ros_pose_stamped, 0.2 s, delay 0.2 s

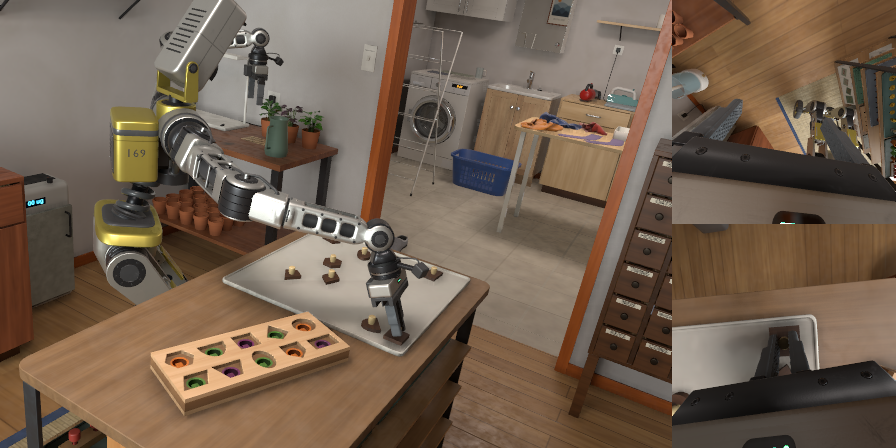R 412 -696 37, 26 -26 -93, -70 -71 0, 14. L 377 437 288, 0 0 -100, 0 -100 0, 110. Base. Camera -206 -1641 690, 39 84 -36, 92 -37 13
right_pose: {position: {x: 0.4117, y: -0.6961, z: 0.0373}, orientation: {x: 0.908, y: -0.374, z: 0.175, w: 0.072}}
right_gripper: {position: 0.0143}
left_pose: {position: {x: 0.3774, y: 0.4371, z: 0.2885}, orientation: {x: -1.000, y: 0.000, z: 0.000, w: 0.000}}
left_gripper: {position: 0.1100}
base: {forward: 0.0000, left: 0.0000, turn_left: 0.000}

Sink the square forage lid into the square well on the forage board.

right_pose: {position: {x: 0.3916, y: -0.6958, z: 0.0890}, orientation: {x: 0.920, y: -0.342, z: 0.179, w: 0.066}}
right_gripper: {position: 0.0000}
left_pose: {position: {x: 0.3773, y: 0.4374, z: 0.2885}, orientation: {x: -1.000, y: 0.000, z: 0.000, w: 0.000}}
